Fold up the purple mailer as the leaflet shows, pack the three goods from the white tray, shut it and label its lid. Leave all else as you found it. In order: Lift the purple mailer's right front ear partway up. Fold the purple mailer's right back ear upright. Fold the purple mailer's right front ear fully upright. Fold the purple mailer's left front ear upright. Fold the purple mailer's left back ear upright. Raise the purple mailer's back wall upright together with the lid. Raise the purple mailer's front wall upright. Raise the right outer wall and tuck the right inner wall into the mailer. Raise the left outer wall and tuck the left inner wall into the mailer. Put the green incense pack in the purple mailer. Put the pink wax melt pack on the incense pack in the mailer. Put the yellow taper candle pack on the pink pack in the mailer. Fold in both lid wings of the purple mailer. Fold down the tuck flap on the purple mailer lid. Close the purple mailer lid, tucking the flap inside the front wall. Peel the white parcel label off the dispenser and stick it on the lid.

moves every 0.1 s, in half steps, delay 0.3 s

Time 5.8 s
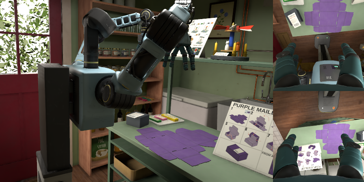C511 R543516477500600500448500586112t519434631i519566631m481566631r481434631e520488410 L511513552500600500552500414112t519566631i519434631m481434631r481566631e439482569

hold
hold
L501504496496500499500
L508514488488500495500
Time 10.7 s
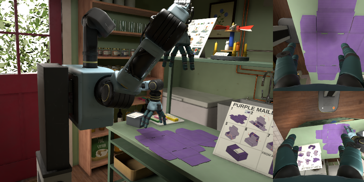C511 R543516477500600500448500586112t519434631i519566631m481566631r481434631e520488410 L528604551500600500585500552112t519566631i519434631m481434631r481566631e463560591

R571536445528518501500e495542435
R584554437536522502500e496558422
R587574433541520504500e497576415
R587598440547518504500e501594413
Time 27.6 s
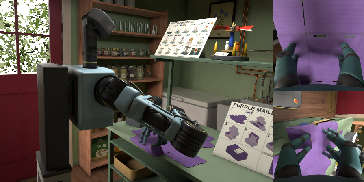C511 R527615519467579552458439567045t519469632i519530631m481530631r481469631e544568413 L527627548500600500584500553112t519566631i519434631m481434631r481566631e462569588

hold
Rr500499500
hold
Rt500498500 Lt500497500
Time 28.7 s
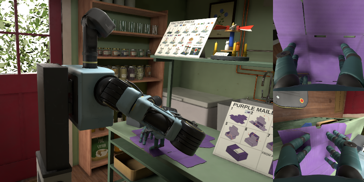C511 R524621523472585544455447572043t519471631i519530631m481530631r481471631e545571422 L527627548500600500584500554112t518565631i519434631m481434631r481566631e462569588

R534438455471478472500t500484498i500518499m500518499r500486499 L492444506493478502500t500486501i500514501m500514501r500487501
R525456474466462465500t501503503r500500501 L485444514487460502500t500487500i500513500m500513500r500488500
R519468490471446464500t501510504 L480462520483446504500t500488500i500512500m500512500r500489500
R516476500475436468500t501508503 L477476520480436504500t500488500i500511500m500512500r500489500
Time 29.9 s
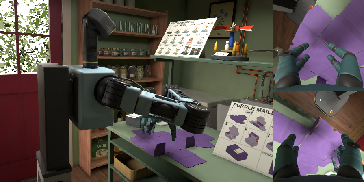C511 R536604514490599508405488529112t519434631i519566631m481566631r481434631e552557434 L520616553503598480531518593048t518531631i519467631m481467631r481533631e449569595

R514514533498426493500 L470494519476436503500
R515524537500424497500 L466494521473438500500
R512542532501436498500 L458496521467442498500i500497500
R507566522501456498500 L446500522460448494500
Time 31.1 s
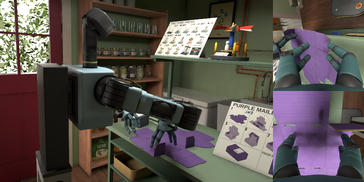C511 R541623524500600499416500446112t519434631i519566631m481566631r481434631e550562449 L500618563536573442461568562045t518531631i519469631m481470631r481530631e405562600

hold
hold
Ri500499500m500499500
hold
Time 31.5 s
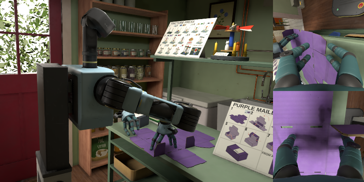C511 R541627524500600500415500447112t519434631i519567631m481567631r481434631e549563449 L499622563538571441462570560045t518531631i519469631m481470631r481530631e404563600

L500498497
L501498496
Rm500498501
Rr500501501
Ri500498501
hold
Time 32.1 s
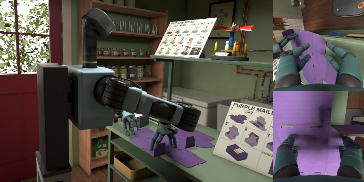C511 R541628524500600500415500447112t519434631i519567631m481567631r481434631e549563449 L499622563538571441462571560045t518531631i519469631m481470631r481530631e404563600

hold
Rr500501500 L506504490497500497500
Rm500498501 L513508482493500496500
L517508475
Ri500498501 L515504476e516512500
L509496484
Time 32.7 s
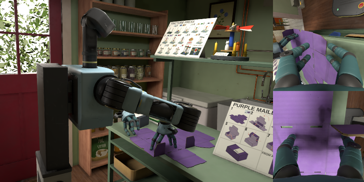C511 R541627524500600500415500447112t519434631i519566631m481566631r481434631e549563449 L500622563538571440463571560045t518531631i519469631m481470631r481530631e405564600

L506490487
Ri500498501 L505482488
L506474487t500498500
Rm500497501 L509462484t501496500r500496500
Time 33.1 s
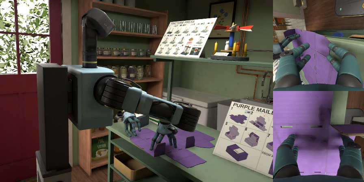C511 R541627524500600500415500447112t519434631i519566631m481566631r481434631e549563449 L502622560539569439463573558046t518532631i519469631m481470631r481532631e407565600

Rt500501501r500502500 L513456479501500498500
L522450466503500500500t501494499r500494499
Rr500502501 L529448451504502501500r500493499
L538454438t500493499r500493499
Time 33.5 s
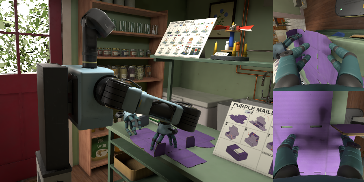C511 R541627524500600500416500446112t519434631i519566631m481566631r481434631e549563449 L502619559539569439463572558048t518534631i519469631m481470631r481534631e407564600

Rm500498501 L543466429r500494500
L546486426497500500500t499498501
L543504429499500502500
L541522435506500505500t499504502r500504502
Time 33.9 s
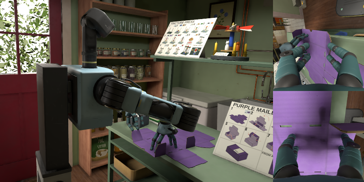C511 R541627524500600499416500446112t519433631i519566631m481566631r481434631e549563449 L506610553538572441462570561043t519529630i519469631m481470631r481529630e411565601

Rt499502500 L537536439516500509500t500506502r500506502
L532552445521500513500t500509501r500508502
L527562454525500514500t500511501r500510502
L519558466519500511500t500506500r500509501
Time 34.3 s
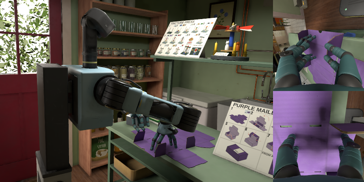C511 R541627524500600500416500446112t519433631i519566631m481566631r481434631e549563449 L513609542537572441462569561037t518523630i519469631m481470631r481523630e421572599

Rm500498501 L513544479516498509500t500501500
L505528488t500499500r500505500
L501512496
hold
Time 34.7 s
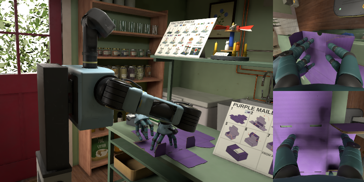C511 R541627524500600500416500446112t518434631i519566631m481566631r481434631e549563449 L518618534531581451457558569046t518532631i519469631m481470631r481530632e433578595

L497498503498500499500
L484470521491500495500
L469438547482500490500
Rt500501501 L453428578479500487500
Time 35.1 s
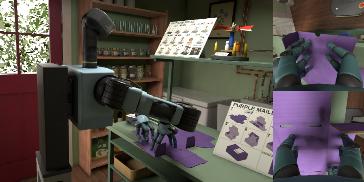C511 R541627524500600500416500446112t518434631i519566631m481566631r481434631e549563449 L519621533529584455455554571044t518530631i519469631m481470631r481530631e436579594

R497504497 L445440600479500487500r500501500
R497490497 L456464618484502488500r500498500
R503474503 L473484628487500491500r500497500
R534466522i500499500 L496496632490500494500r500496500
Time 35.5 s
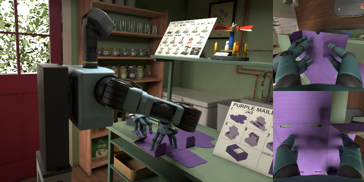C511 R541627524500600500416500446112t518434631i519566631m481566631r481434631e549563449 L516615537532581450457559568045t518531631i519469631m481470631r481534632e427574598

R568468541t500499500i500501500m500501500r500499500 L516504628491500495500e502490504
R595486556i500501499m500501499 L549510611e545514500
R598508558t500499499 L580516594e585530494
R572528542 L603518576e612536487
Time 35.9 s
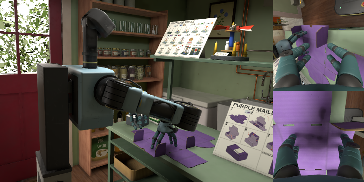C511 R542625525500600500415500447112t518435632i519565632m481565632r481435632e550562449 L509609560537573442461568562045t518531631i519469631m481470631r481532632e413566601

R538536520 L614520567e628528481
R513528503 L616522561e637516473
R500514497 L610528556e639504465
L582538540
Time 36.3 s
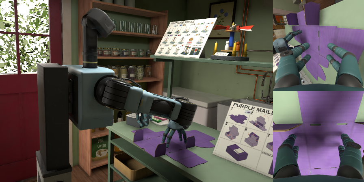C511 R558625535499600499415499447112t518434631i519565631m481565631r481434631e547560460 L521612578537570439462571560045t518531631i519469631m481470631r481531632e424569600

R500506497 L550548522
L520538507
Ri500500501r500501500 L507522501
Rt501500501m500500501
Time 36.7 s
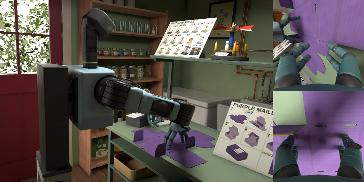C511 R559627536500600500415500447112t518434631i519566631m481566631r481433631e547561461 L539616588537570439463571559045t518531631i519469631m481470631r481531632e446571595

hold
hold
hold
Rr500501500 L503504487497498497500
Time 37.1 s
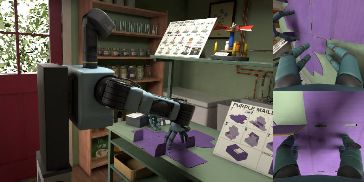C511 R559627536500600500415500447112t518434631i519566631m481566631r481434631e547561461 L541621589537571440462571560045t518531631i519469631m481470631r481531632e451572593

L508508478494498495500
L512508471
Rt500500499m500499500r500501500 L514502475497498497500
L507496482
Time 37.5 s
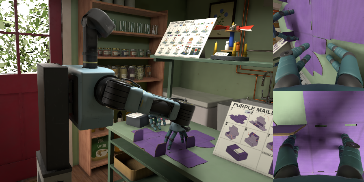C511 R559627536500600500415500447112t519434632i519566631m481566631r481434631e547561461 L542622589538571440462571560045t518531631i519469631m481470631r481531632e450572593

Ri500499500 L505488488r500500499
Rm500499500 L504480490
L505472488t500498500
L507462485
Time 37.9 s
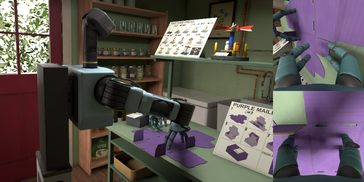C511 R559627536500600500415500447112t519434631i519567631m481566631r481434631e547561461 L544622586540569439463573558046t518531631i519469631m481470631r481531631e451574592

Rt499500500 L511456478500500500500r500497500
L520450465503500503500t500495499
L528448453505500504500
Ri500498500m500498500 L537454439t501493499
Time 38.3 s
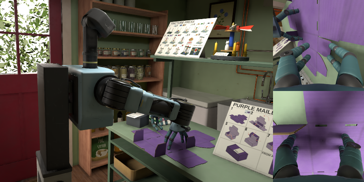C511 R559627536500600499415500447112t519434631i519567631m481567631r481434631e547561461 L544618585540569439463572558048t518534631i519469631m481470631r481532631e450573593

L542466430t501494500r500501500
Rr500501501 L545486427r500502500e534496482
Rm500498501 L545504427500500500500r500504501
Ri500498501 L539524433507500504500t500502501r500506501
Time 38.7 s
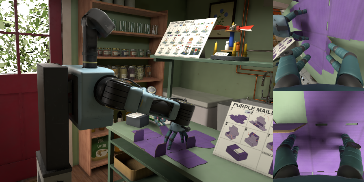C511 R559627536500600499415500447112t518434631i519567631m481567631r481434631e547561461 L547611581538571441461570560046t518532630i519469631m481470631r481530631e452570593

Rr500501501 L537538439515500510500t500504501r500508502
L533554447521498513500t500506501r500510502
Rt500501501 L528564456524498515500t500508501r500512502
L519558469521498513500t500507501r500507501
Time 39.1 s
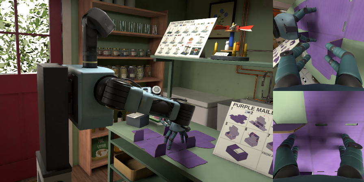C511 R559628535500600500415500447112t518434631i519566630m481566630r481434631e547561461 L554608569538572441461570560039t519525630i519469631m481470631r481525630e458570590

Ri500497502m500497502 L511546481516500509500t500503500r500502500
L504528490509500505500t499500500
L501514496t500499500r500499500
hold
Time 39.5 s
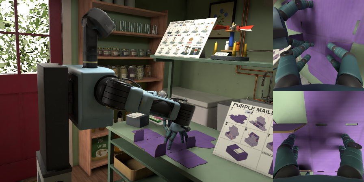C511 R559627536500600500415500447112t518434631i519567630m481567630r481434631e547561461 L560618560532581451456558568045t519531631i519469631m481470631r481533632e466570584

L497498500502500501500
L487474518513500509500
L473450537527500518500t500501500r500501500
Rm500497501 L461448551540500530500
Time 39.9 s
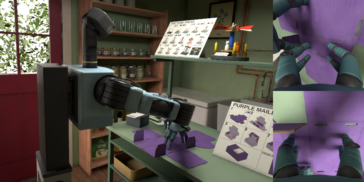C511 R559627535500600500415500447112t518434631i519566631m481566631r481434631e547561461 L561621559530584455454554571044t519530631i519469631m481470631r481531631e468570582

R498504499t501501500 L454466553545502542500r500499500
R498490499 L448492542541504554500r500499500
R493474496 L445506529530506560500
R464466487r500501500 L449512516517506557500
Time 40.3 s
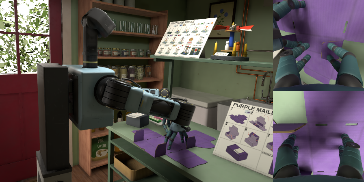C511 R559627536500600500415500447112t518434631i519566631m481566631r481434631e547561461 L557616564522591466451541577045t519531631i519469631m481470631r481532631e468565585

R430468474t499499500i500501500m500501500 L457510507509504548500
R403486466500498500500i500502499m500502499r500500499 L470504501505502531500
R400508463
R426530473
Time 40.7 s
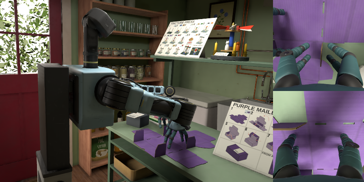C511 R558625535500600500415500447112t519435631i519564632m481564632r481434632e547560460 L548616571492598484445509583045t519531631i519469631m481470631r481531631e476558580

R459544486r500499500e497516495
R485536495
hold
hold
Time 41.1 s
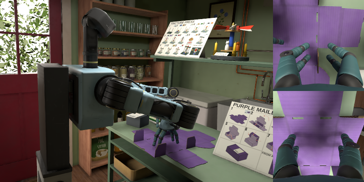C511 R543624530501600500416501446112t518434631i519566631m481566631r481435631e549562454 L545617571478597486445500584045t519531631i519469631m481470631r481531631e480557575

Ri500499500
hold
Rt501501500
hold
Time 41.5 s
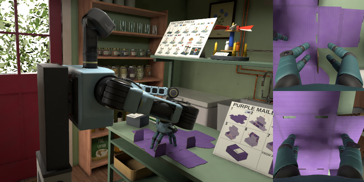C511 R542628529500600500416500446112t518433631i519567631m481566631r481434631e548562454 L545617571478597486445500584045t519531631i519469631m481470631r481531631e480557574

hold
L496500502
Rt500502500
Ri500499501r500501501
hold
R497510497500500500500i500498501m500499501
Rt500501501
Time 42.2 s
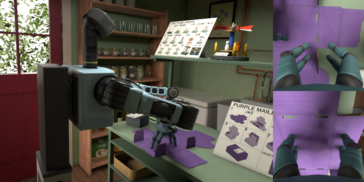C511 R542628529500600500416500446112t519433631i519567631m481566631r481433631e548562454 L544617571478597486445500584045t519531631i519469631m481470631r481531631e480557575

hold
Rm500499500 Lt500519500i500483500m500510501r500490501
Rt500502501r500502500 Lt500524500m500516496r500484496
Rm500499500 Lt500522500i500483500m500516496r500484496
Lt500514499i500488499m500516495r500484495
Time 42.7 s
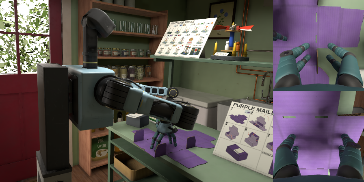C511 R542628529500600500416500446112t519433631i519566631m481566631r481433631e549562454 L544617572478597486445500584046t519531631i519469631m481470631r481531631e480557575

Li500491500m500514496r500486496
Rt499502502 Li500493500m500513496r500488496
Ri500498501 Li500494500m500512496r500488496
Rr500502501 Li500494500m500512494r500488495
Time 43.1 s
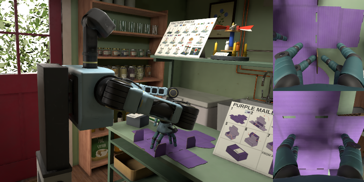C511 R542628529500600500416500446112t519434631i519566631m481566631r481434631e548562454 L544617572478597486445500584089t519556631i519451631m481487628r481513628e480557575

Lm500513493r500487494
Lr500488494
Rt500503500
hold
